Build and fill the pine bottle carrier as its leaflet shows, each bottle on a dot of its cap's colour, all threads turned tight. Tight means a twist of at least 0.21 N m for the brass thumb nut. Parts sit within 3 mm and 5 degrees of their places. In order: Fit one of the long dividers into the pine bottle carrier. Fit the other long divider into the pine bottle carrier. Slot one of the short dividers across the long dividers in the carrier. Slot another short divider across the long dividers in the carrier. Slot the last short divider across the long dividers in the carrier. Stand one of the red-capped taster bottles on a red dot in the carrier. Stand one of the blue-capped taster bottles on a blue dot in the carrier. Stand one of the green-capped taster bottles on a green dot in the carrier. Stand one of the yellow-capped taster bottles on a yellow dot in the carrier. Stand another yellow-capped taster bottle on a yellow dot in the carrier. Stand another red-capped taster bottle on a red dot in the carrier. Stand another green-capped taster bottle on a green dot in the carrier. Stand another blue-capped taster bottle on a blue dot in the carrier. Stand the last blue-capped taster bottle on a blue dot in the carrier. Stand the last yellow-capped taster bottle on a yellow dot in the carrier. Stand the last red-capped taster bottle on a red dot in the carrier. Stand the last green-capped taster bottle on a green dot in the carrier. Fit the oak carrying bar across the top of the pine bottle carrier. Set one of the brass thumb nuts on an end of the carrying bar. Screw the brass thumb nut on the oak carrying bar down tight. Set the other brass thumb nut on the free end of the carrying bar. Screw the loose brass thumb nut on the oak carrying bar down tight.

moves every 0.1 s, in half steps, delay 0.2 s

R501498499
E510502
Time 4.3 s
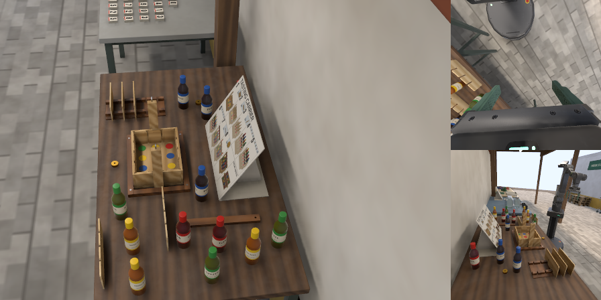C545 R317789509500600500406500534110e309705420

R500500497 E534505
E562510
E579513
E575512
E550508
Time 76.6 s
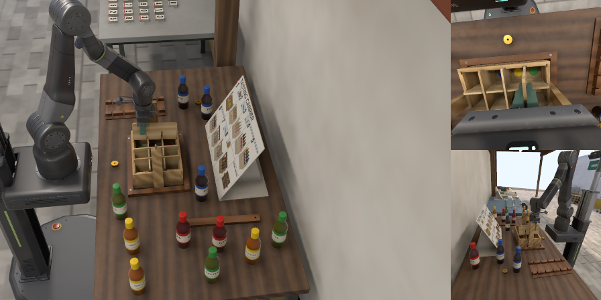C545 R433846611492600499484500599005e390710597

R500512498500500496500
R496520498501500492500
R496528500501500490500
R496538500501500490500
R496546498
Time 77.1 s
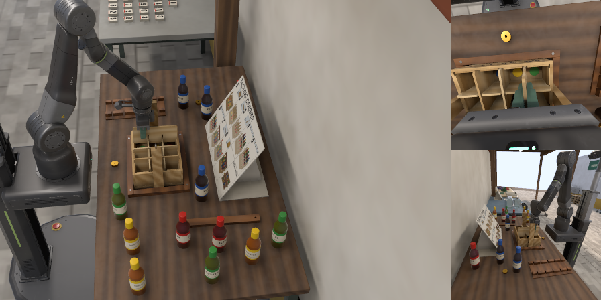C545 R433852611497600499484500599005e393711600

R498550498
R498546498
R498532498
R498518498502500498500
R498508498
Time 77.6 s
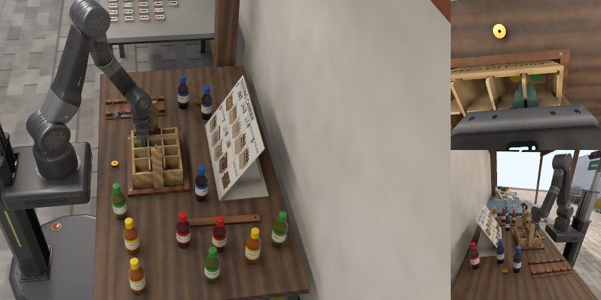C545 R433864611499600499484500599005e403718608

hold
hold
R500500500500500500540
R500500500500500500540
R498500498500500500540
R498500498500500500540
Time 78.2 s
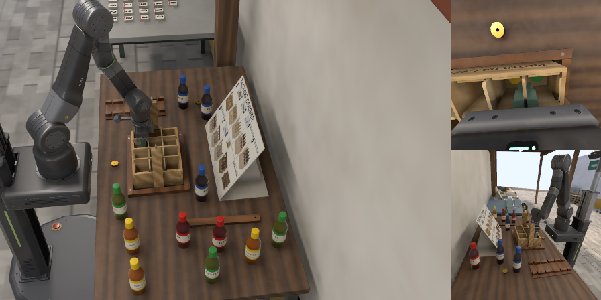C545 R432865611500600500484500599010e403719609

hold
hold
hold
hold
R500496500
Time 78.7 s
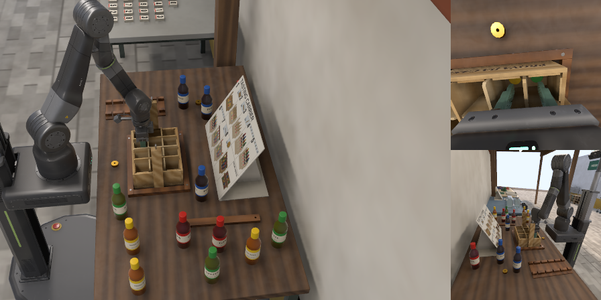C545 R432865611500600500484500599050e404719609

R500474500
R498450498
R498428496
R501414492
R509412475
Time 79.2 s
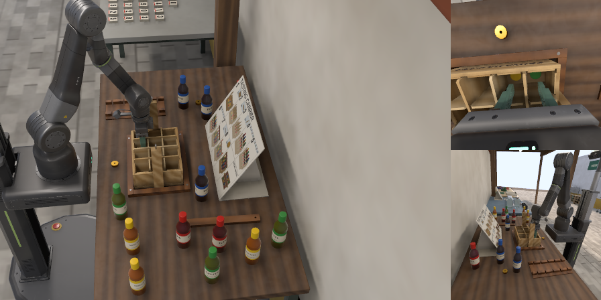C545 R433855611500600500484500599050e395713602

R519416454
R526418442
R527416436
R529414437
R529414437
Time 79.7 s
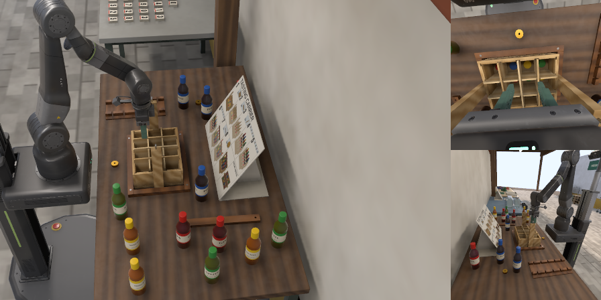C545 R438832599500600501484499599050e377704583

R527422438
R527432438
R534456429
R539482418
R542496408
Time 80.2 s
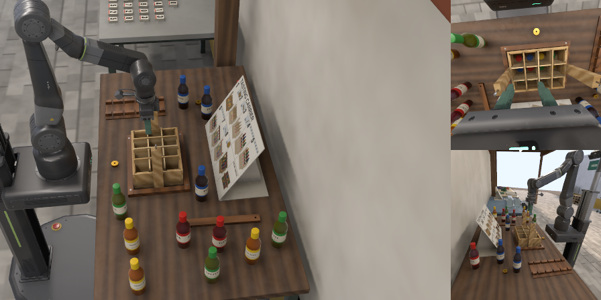C545 R445812581500600501484499599050e369702576

R544500402
R545502398
R545504398
R545508398
R545514398
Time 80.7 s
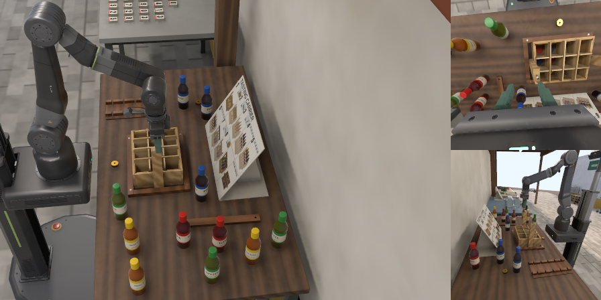C545 R458812554500600501484499599050e381704572

R545518400
R545520400
R545520400
R545518400
R542518404
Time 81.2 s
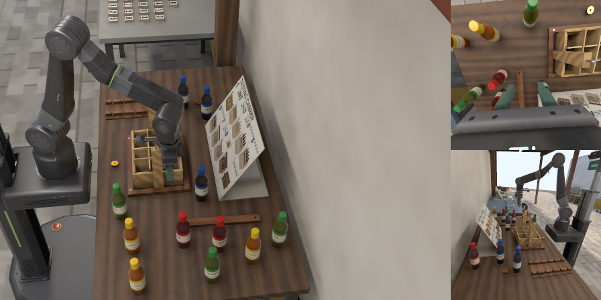C545 R470816527499600501484499599050e399710562

R539522412
R529530433
R519538456
R508532479
R501520494
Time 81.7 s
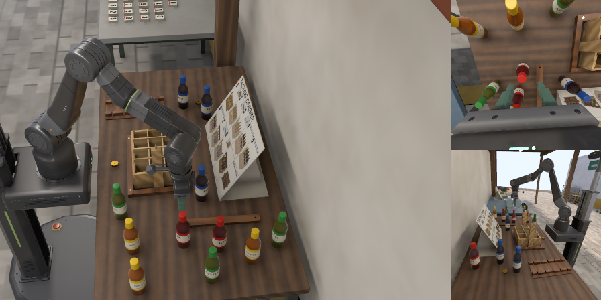C545 R479823505499600501484499599050e413719550

R498508502
hold
hold
hold
hold
hold
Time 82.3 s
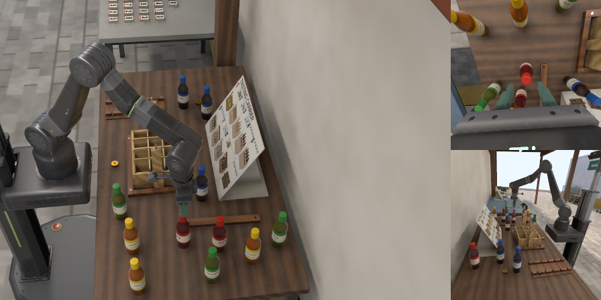C545 R480826505500600500484500599050e414721549

R496498504
R496496504
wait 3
R498520504
R496540504
R498550504498500500500
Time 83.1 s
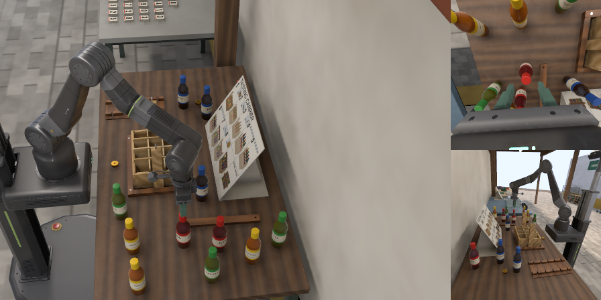C545 R480827505500600500484500599050e415721549

R498550502
R498540502
R498522502
R496508502
hold
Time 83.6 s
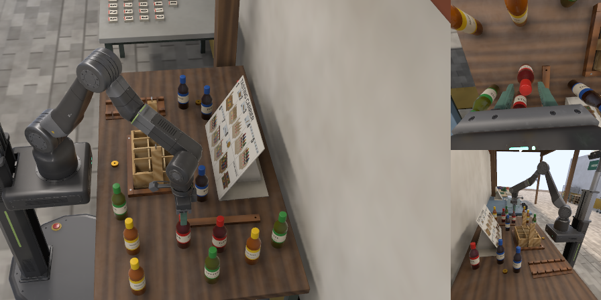C545 R480839505500600500484500599050e419725548

R498498502
hold
R498498502500500500460
R498498502500500500460
R498498502500500500460
hold
R498498502500500498469
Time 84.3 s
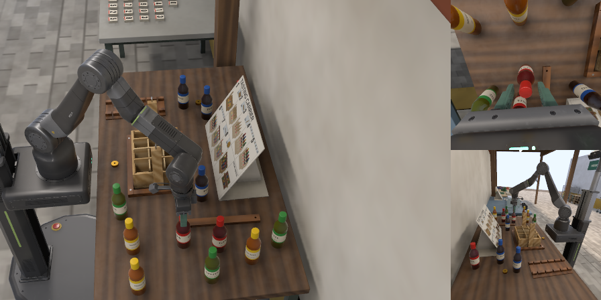C545 R480840505500600500484500599042e420725548

hold
R498494504
R497476508
R494454515
R492438539
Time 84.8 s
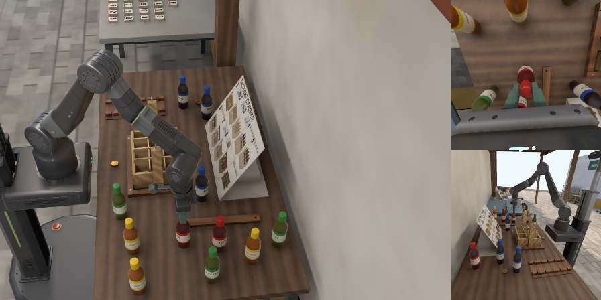C545 R480840505500600500484500599025e419725548

R489432563
R488432577
R487436583
R489436585
R491436588
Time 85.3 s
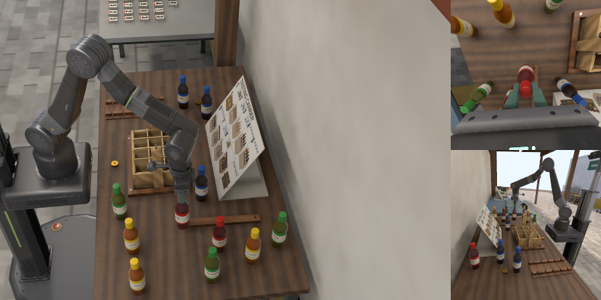C545 R477823520500600500484500599025e407714559

R493434588
R493436586
R493444584
R493456584
R492476592
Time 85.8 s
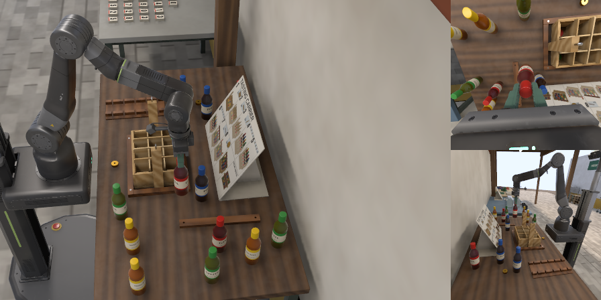C545 R476808541500600500484501599025e396709568

R492494600
R489502605
R487504605
R485506605
R481506603
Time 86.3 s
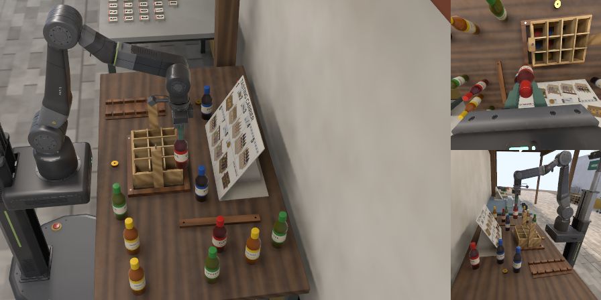C545 R474803568500600499484501599025e389707576

R477506602502500502500
R473506602
R467506599
R462506597
R458506592
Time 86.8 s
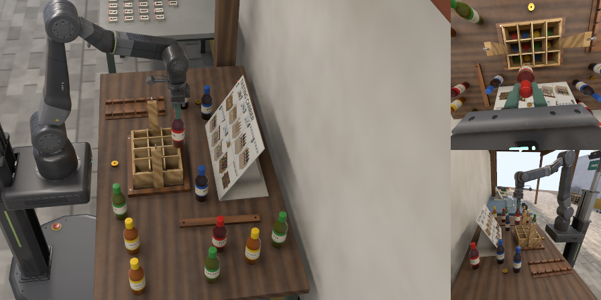C545 R469805596499600500484500599025e387706583

R459508584
R465518561
R476528538
R486526519
R493516505
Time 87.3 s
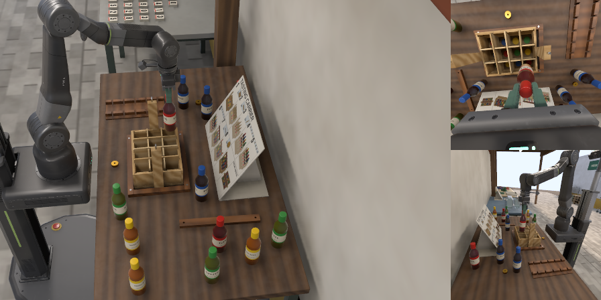C545 R458810621500600500484500599025e384706590

R498506500
hold
hold
hold
hold
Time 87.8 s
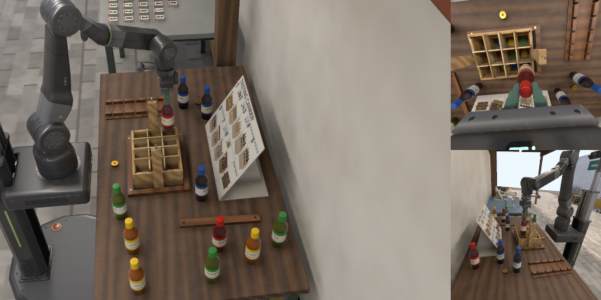C545 R457814623499600500484500599025e384707591

hold
R501498494
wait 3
R498502496
R498508496
R498514496
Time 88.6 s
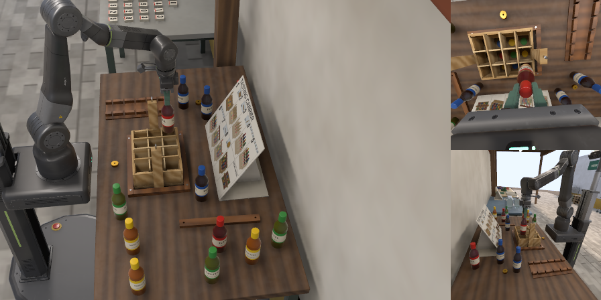C545 R457814622499600500484500599025e385707591

R498520498
R498530498
R498542498
R498554498
R500558498
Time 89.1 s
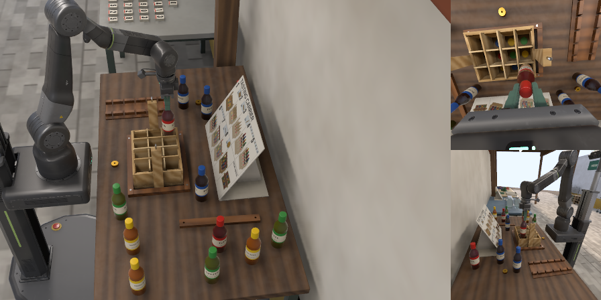C545 R457823622499600500484500599025e388708594

R498554498
R498544498
R498528498
R498514498
R496504498
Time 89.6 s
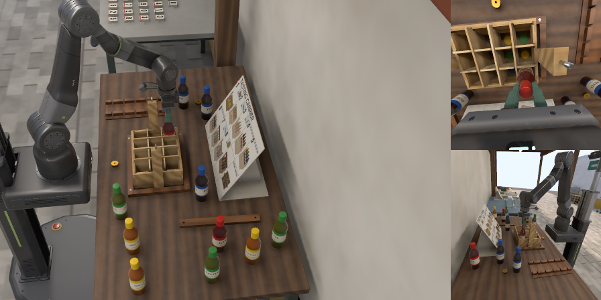C545 R457836622499600500484500599025e396712599

hold
R498496498
hold
R498498498498500498525
hold
R500498498500500500500
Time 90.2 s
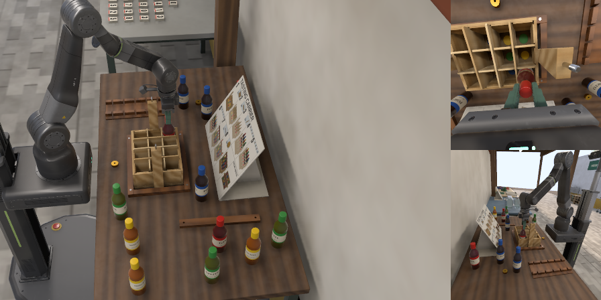C545 R457838622500600500484500599025e396712599

hold
R498500498
hold
R498494498
R498476500
R500454498
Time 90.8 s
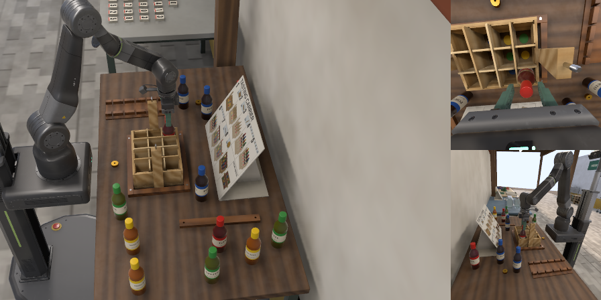C545 R457837621500600500484500599050e396712599

R503442488
R511440473
R525456452
R537476432
R545486416
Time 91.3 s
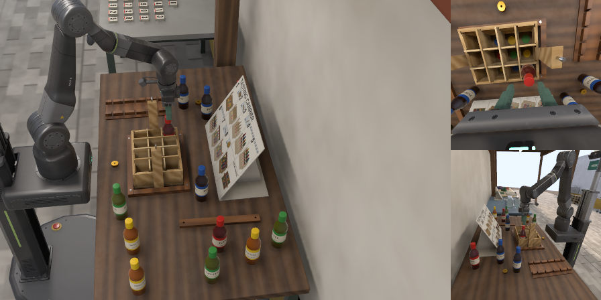C545 R458826619500600500484500599050e391709594

R548490408
R550492407
R550492407
R550492407
R550492409
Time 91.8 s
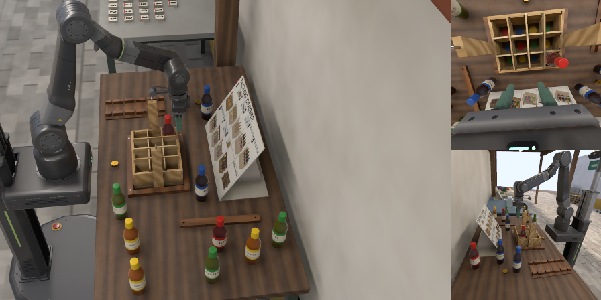C545 R473821594499600501484499599050e398710585

R550492409
R548492408
R545496414
R540502424
R530518445
